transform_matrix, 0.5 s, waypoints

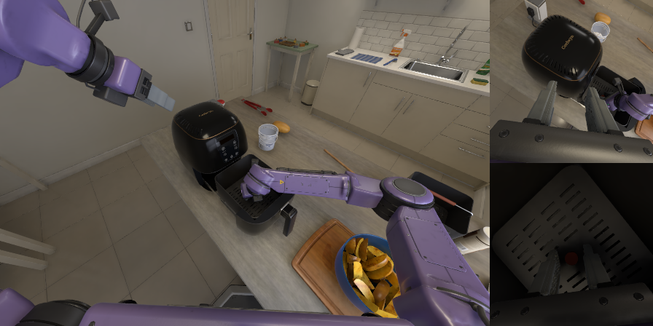R 478 -10 58, 30 9 -95, 26 -97 -1, 36. L 480 215 457, 59 -24 -77, -37 -93 0, 44. Base. Head 2 48. Camera 129 3 642, 67 3 -74, 4 -100 0
right matrix: 0.918 0.261 0.300 0.478 0.245 -0.965 0.090 -0.010 0.313 -0.009 -0.950 0.058; gripper: 0.036
left matrix: 0.711 -0.375 0.595 0.480 -0.288 -0.927 -0.240 0.215 0.641 0.000 -0.767 0.457; gripper: 0.044
base: 0.000 0.000 0.000
head: 0.040 0.837

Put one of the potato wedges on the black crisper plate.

right matrix: 0.918 0.257 0.301 0.478 0.242 -0.966 0.085 -0.010 0.313 -0.006 -0.950 0.138
left matrix: 0.711 -0.374 0.596 0.481 -0.282 -0.927 -0.246 0.216 0.644 0.006 -0.765 0.458
head: 0.041 0.836
